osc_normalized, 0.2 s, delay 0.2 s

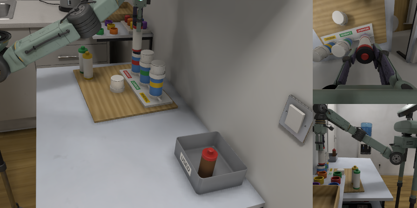R 799 136 265, -1 0 -100, 16 99 0, 42. Base. Camera 427 -1079 652, 32 78 -53, 94 -33 8

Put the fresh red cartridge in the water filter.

[0.000, -0.001, -0.003, 0.000, 0.000, 0.000, 0.46, 0.000, 0.000, 0.000]
